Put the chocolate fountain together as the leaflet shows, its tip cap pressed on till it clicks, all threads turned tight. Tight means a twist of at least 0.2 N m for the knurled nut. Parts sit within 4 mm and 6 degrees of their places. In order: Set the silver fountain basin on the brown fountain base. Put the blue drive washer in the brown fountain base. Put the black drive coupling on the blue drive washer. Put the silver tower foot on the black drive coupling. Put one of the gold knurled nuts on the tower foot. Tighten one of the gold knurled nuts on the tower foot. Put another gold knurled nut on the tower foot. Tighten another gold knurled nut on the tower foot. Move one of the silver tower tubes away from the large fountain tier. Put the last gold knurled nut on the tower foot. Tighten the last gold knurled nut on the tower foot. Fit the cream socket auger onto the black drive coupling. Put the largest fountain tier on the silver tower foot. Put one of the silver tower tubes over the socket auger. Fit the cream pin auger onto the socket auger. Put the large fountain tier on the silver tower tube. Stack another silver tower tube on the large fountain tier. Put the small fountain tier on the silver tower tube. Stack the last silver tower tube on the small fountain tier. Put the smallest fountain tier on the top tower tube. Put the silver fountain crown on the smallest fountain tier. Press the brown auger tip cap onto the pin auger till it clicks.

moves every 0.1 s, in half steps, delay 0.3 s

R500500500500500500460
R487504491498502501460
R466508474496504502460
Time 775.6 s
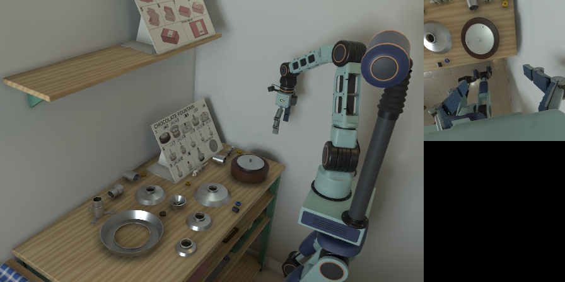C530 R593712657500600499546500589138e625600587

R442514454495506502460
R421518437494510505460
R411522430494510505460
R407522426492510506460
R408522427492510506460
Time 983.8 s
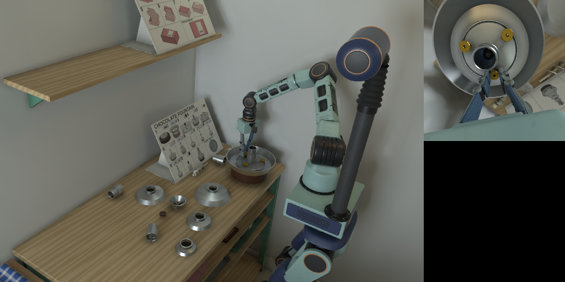C530 R558756672501600500412501453023e624640639

R501500502502620499500
R501500502502618499500
R503500501502618499500
R503500501502616499500e470478482
R503500501502618499500
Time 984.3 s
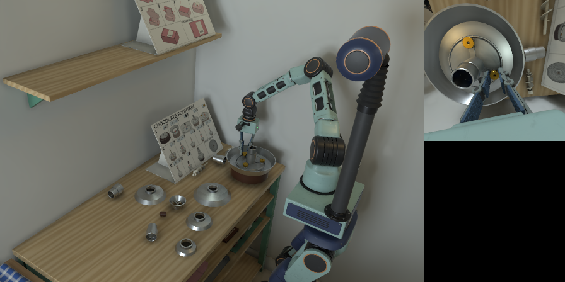C530 R557757672501600499420501560023e615632635

R503500501502618499500
R502500499502618499500
R502500499502616499500
R502500499502618499500
R502500499502618499500e463486479
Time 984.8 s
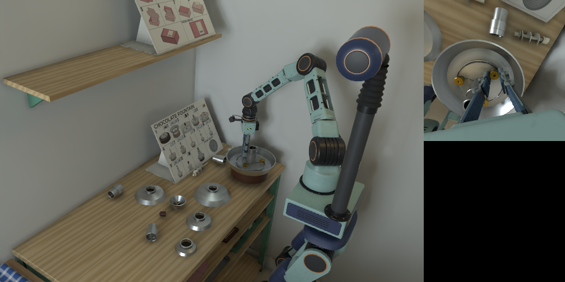C530 R557757673500600499518501598023e605627630

R502500499501618497500
R502500499501618497500
R501500497502618499500
R501500497502618499500
R501500497502620499500e463496482
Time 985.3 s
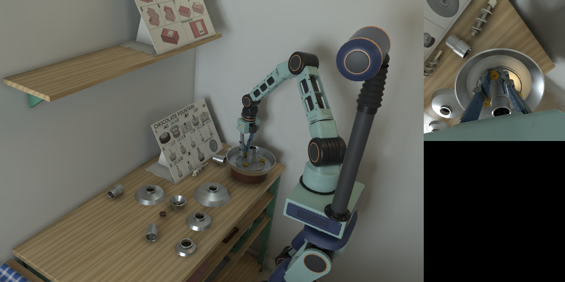C530 R558757673500600499593500538023e597624626

R499500498500618500500
R499500498500618500500
R499500498500618500500
R499500498500616500500
R497500499500616500500
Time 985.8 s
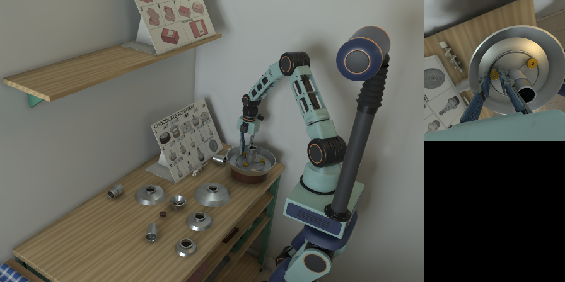C530 R558757673500600500574500433023e587622620

R497500499500616500500
R497500499500618500500e466506480
R498500501502594499500
R498498501502556499500
R498498501502524499500
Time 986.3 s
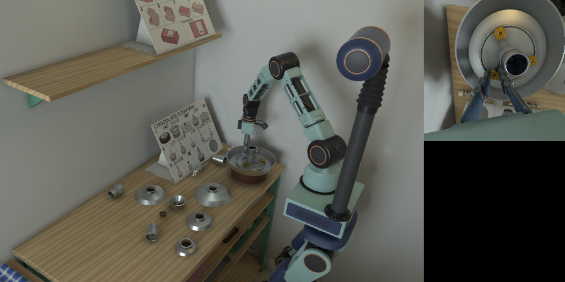C530 R558757672501600500462500408023e575624614

hold
hold
R498498501500498500510
hold
hold
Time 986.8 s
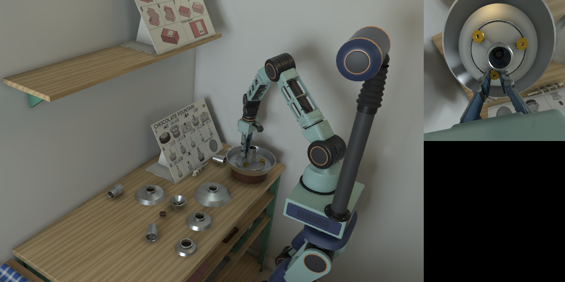C530 R558757672501600499438500421023e572624612

R501502502502500499500
R501500502502492499500
R502492499500454500500
R500484500500412500500
R497482504500392500500
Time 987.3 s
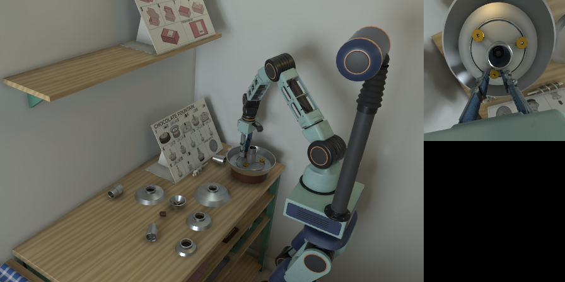C530 R558757673501600500439501421033e572624612

R495486507499390498500
R496492509499390498500e537498523
R496498509497390499500
R498500505498390501500
R498500501500390500500
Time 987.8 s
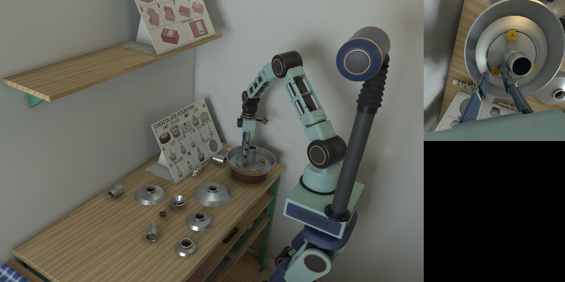C530 R557753674501600500531500405033e581622616

R502500499500390500500
R500500500500390500500
R501500502499390498500
R500500500497390499500e539506522
R500500500497390499500
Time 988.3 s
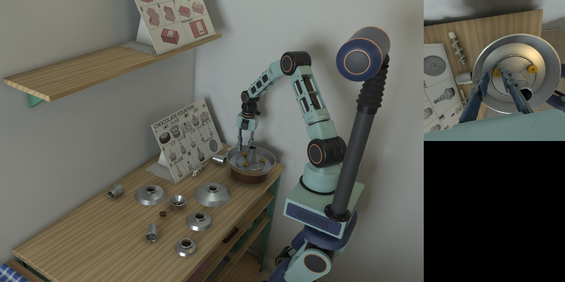C530 R557753674501600500598499478033e590622621

R502500499500390500500
R499502498500392500500
R500502500499390498500
R501500502497390499500e537514523
R500500500498390501500
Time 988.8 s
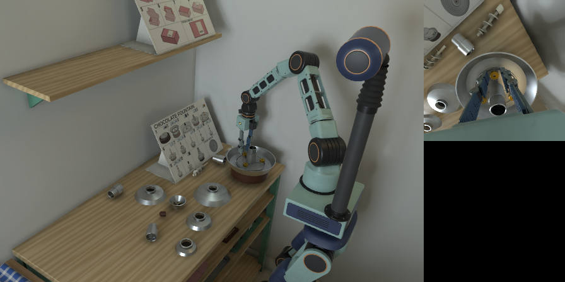C530 R557753674501600500567499574033e599624625

R500500500500388500500
R499502498499390498500
R499500498499388498500e536522519
R502500499498388501500
R503500496498388501500
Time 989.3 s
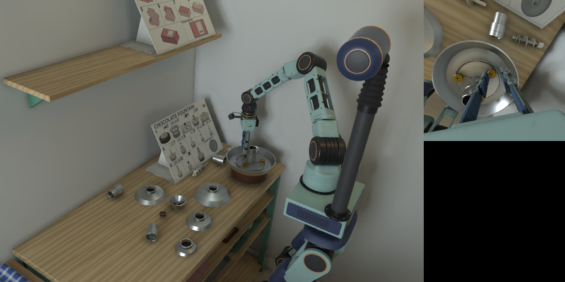C530 R557753674501600500470500595033e608627631

R503502494500390500500
R504508491500390500500
R506512490499390498500
R503516494499390498500e532534521
R501518497498398501500
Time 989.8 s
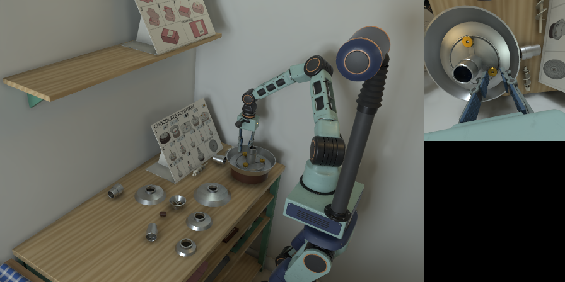C530 R557753674501600500405501531033e616632634

R501512502498438501500
R500504500500478500500
hold
R500500500
R501500502500500500479
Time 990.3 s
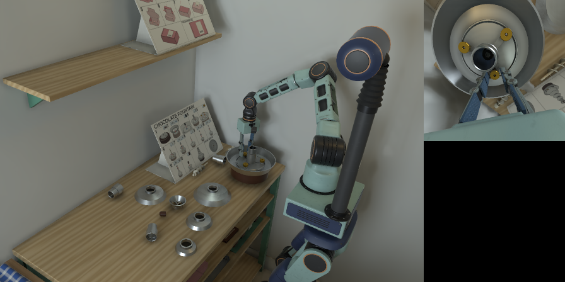C530 R558757673501600500412501453033e623639639

hold
R500500500
hold
hold
hold
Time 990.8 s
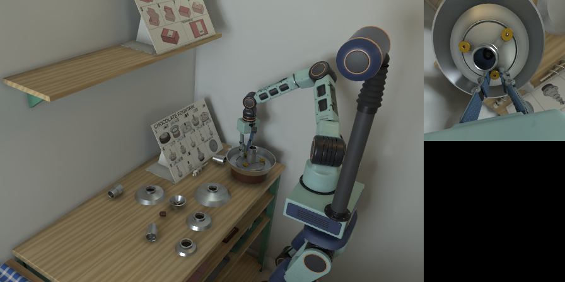C530 R558757672501600500412501452024e623639639

R500500500500510500500
R500500500500550500500
R500500500500594500500
R500500500500614500500
R501500502502620499500e471474484
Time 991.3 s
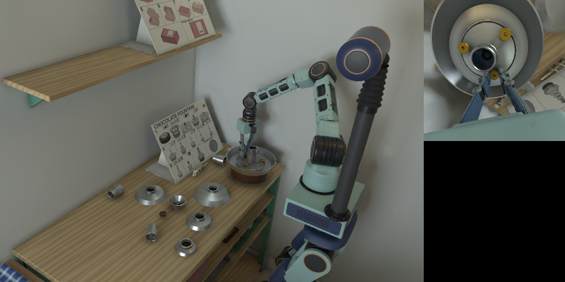C530 R558757672501600500405501468023e622638638

R501500502502618499500
R503500501502618499500
R503500501502616499500
R503500501502620499500
R503500501502618499500
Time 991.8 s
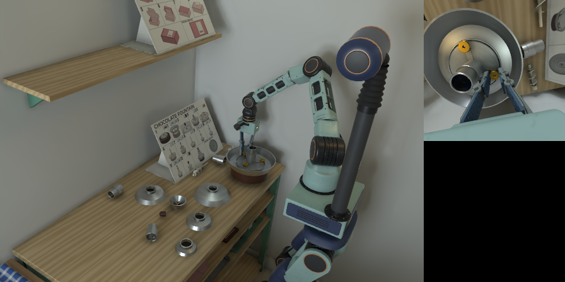C530 R557757672500600500428501569023e613631634

R503500501502618499500e466482480
R503500501502620499500
R504500498502618499500
R504500498502618499500
R504500498502616499500
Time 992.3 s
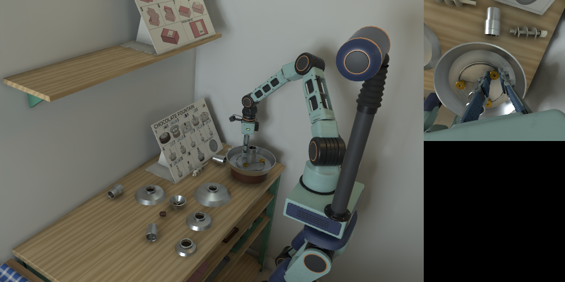C530 R557757673500600499530500595023e604626629

R502500499502618499500
R502500499500618500500e464492481
R501500497500618500500
R501500497500618500500
R501500497500618500500
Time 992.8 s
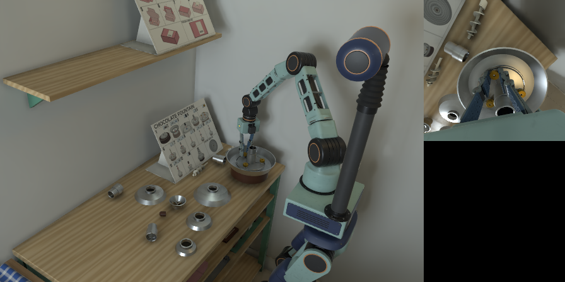C530 R558757673500600500597500525023e595624624

R499500498500614500500e467498481
R499498498500590500500
R499498498500566500500
R499498498500556500500
R499498498500556500500
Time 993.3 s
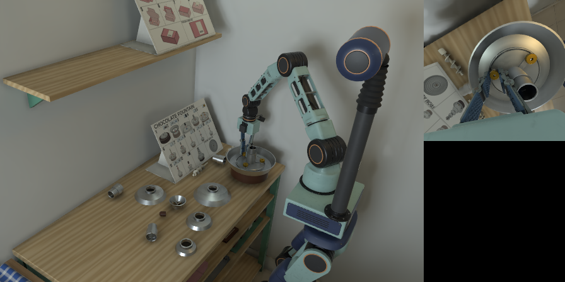C530 R558757673501600500563499422023e584623619

R497498499500554500500
R497498499502554499500
R498498501502554499500
R498498501501554502500
R500498500501542502500
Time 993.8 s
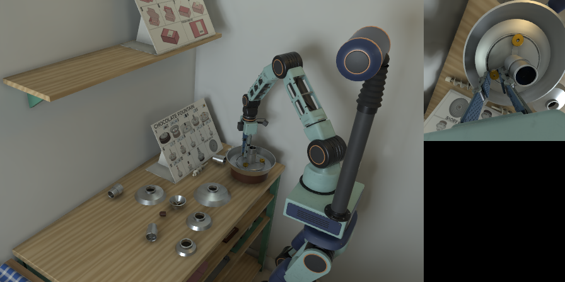C530 R558757672501600500515499401023e578623616

R500498500500526500500
R500500500500496500500
hold
hold
hold
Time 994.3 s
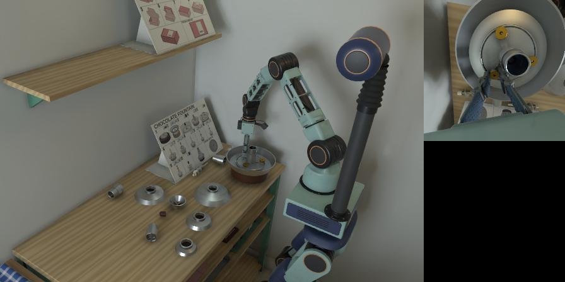C530 R558757672501600500488500401023e576624614

hold
R500500500500508500500
R500500500500518500500
R500500500500518500500
hold
hold
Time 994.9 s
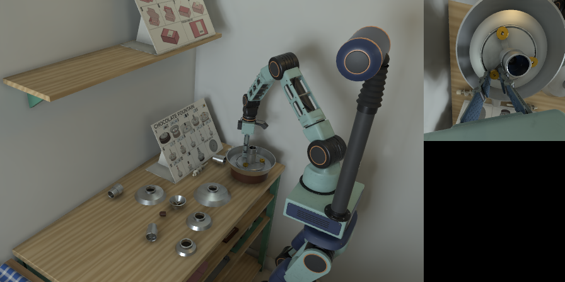C530 R558757672501600500484500401023e576624614

R500500500500502500511
hold
hold
hold
hold
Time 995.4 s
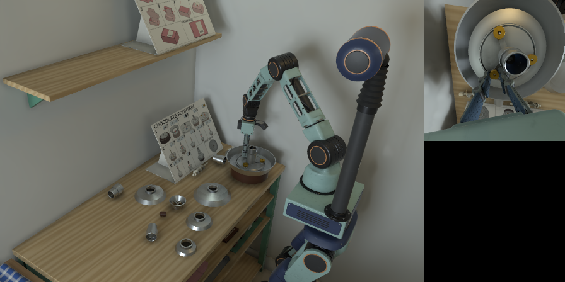C530 R558757673501600500481500402031e575624614

hold
R497474506
R492450515500496500500
R488446536499478494500
R483458557500458487500
R479472571501446486500
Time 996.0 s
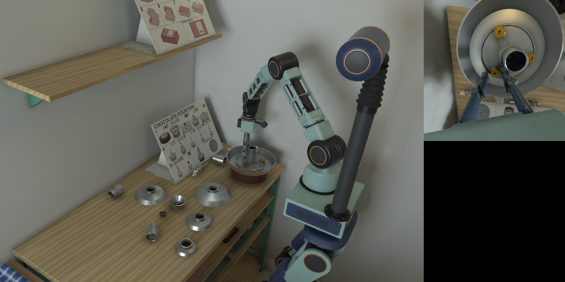C530 R557753674500600500481500402034e576623613

R480480572501440486500
R484492570503438485500
R482508567506440485500
R483524564508440486500
R483538561511438487500
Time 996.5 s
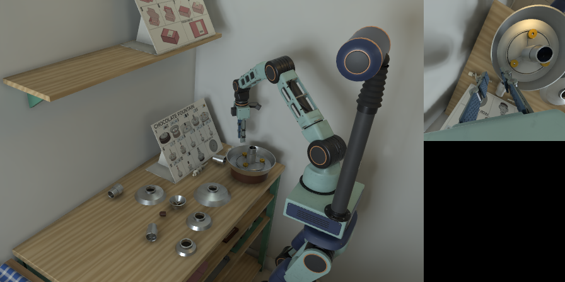C530 R553744690512599502525499403034e573628617

R482548560512438489500
R481554558513440491500
R484556554514444492500
R486558546512452493500
R491556530510468497500
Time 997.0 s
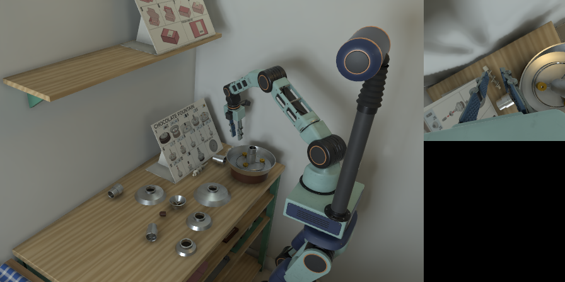C530 R548755709518596521577499437034e568643625

R498548513506486499500
R499528503
hold
R500500500501500502500
hold
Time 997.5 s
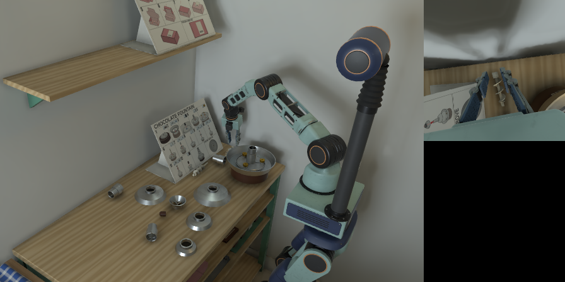C530 R546767716515594531591499458034e566652628

hold
R500518500500500500506
R502536499500502500500
R502542499
R500534500
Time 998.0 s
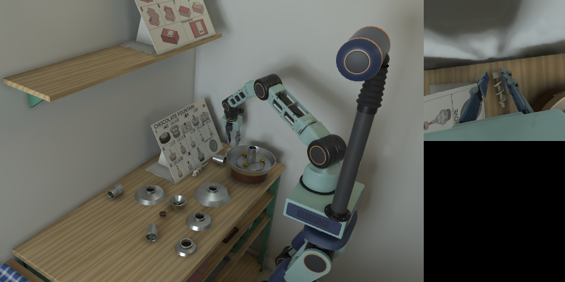C530 R546769716514594531591500458035e566652629

R498518501
R498506501
hold
hold
R500500500500500500467
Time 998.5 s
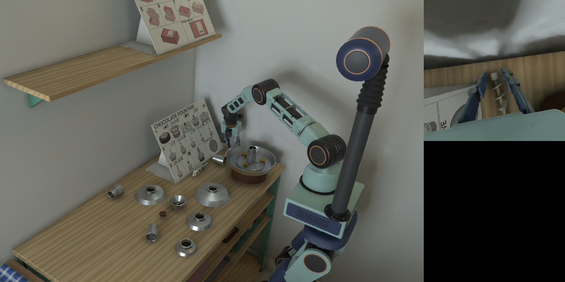C530 R546776716515594531590500457040e565657630

hold
hold
hold
hold
hold
hold
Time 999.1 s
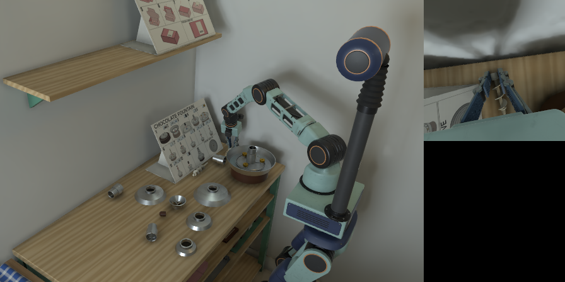C530 R546776716515594531590500457018e565657630

hold
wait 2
R500472500e512478500
R498442496e514456492
R490420478
R477424453
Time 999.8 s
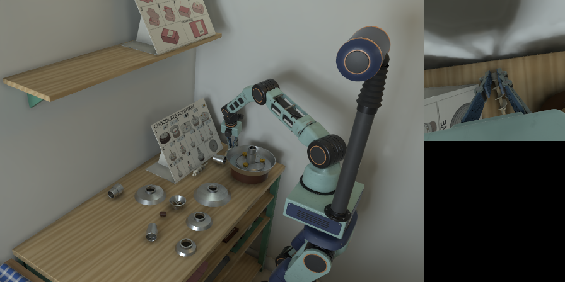C530 R546776716515594531590500457017e565657630

R460448426
R447476403
R441492391
R440494389
R441496391
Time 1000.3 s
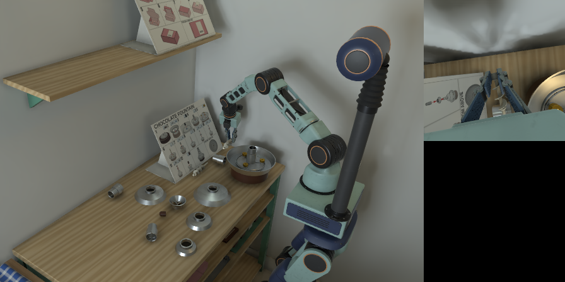C530 R540759704514594531591501458017e563639618

R441496391497500499500
R440496389
R442496393
R438496390e480486438
R441496391
